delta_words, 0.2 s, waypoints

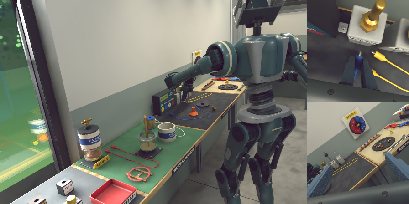R 766 379 1566, -58 7 81, 78 34 52, 110. L 180 520 1623, -28 94 19, 56 0 83, 13. Base. Camera 567, -3 31 95, 100 10 0

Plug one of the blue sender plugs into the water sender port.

L left 6 away 2 close 13 B500500500
